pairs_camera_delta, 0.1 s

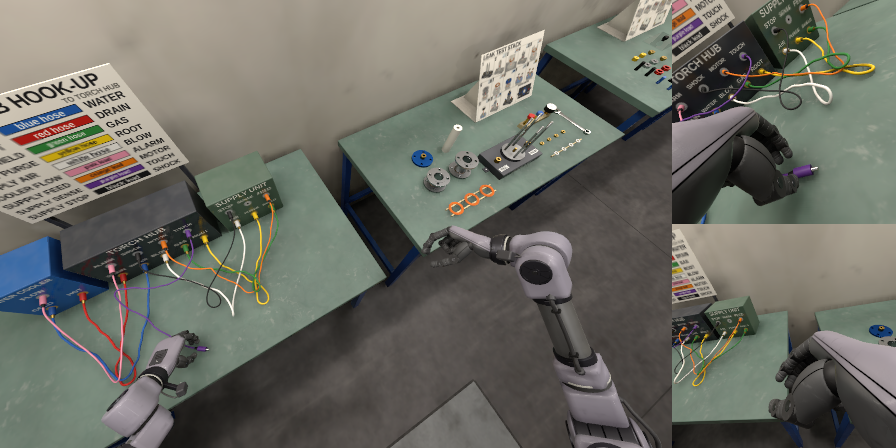R 242 82 622, -63 57 52, -27 -79 55, 23, tips 15 28 125, 22 66 125, 5 66 125, -11 40 66, -27 38 59. L -435 380 746, 6 41 91, 21 89 -41, 22, tips 15 -29 124, 22 -65 125, 5 -66 125, -11 -40 66, -27 -38 59. Base. Head 0 64. Camera 874, 0 -44 -90

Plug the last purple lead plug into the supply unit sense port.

R: position x=+0 y=+0 z=+0 grip=+1 thumb thumb_x=+0 thumb_y=+0 thumb_z=+0 index index_x=+0 index_y=+0 index_z=+0 middle middle_x=+0 middle_y=+0 middle_z=+0 ring ring_x=+0 ring_y=+0 ring_z=+0 little little_x=+0 little_y=+0 little_z=+0 | L: position x=+5 y=+7 z=+15 rotation rx=+0.0 ry=+0.3 rz=+0.7 grip=+1 thumb thumb_x=+0 thumb_y=+0 thumb_z=+0 index index_x=+1 index_y=+0 index_z=+0 middle middle_x=+0 middle_y=+0 middle_z=+0 ring ring_x=+0 ring_y=-1 ring_z=+0 little little_x=+0 little_y=+0 little_z=+0 | base forward=+0 left=+0 turn_left=+0.0 | head pan=+0.1 tilt=+0.0
